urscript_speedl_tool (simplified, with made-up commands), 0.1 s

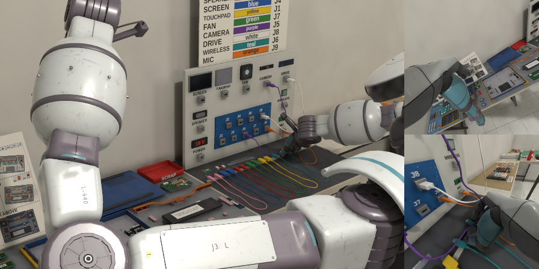R 325 880 1992, -46 81 35, 59 -1 81, 8, tips 24 38 133, 27 79 135, 9 54 91. L -241 405 1097, 0 100 0, 63 0 -78, 119, tips 21 14 152, 30 -130 154, 6 -130 154. Base. Camera 887, 1 38 93, 100 -1 0

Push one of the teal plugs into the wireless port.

right: speedl(in_tool([-0.003, -0.003, -0.006, -0.25, 0.01, 0.31]), a=5)
right: rq_move(250)
right: set_thumb([0.000, 0.025, -0.008])
right: set_index([0.000, -0.025, -0.010])
right: set_middle([0.000, 0.001, -0.039])
left: speedl(in_tool([0.000, 0.000, 0.000, 0.00, 0.00, 0.00]), a=5)
left: rq_move(0)
left: set_thumb([0.000, 0.000, 0.000])
left: set_index([0.000, 0.000, 0.000])
left: set_middle([0.000, 0.000, 0.000])
set_base([0.000, 0.000, 0.00])
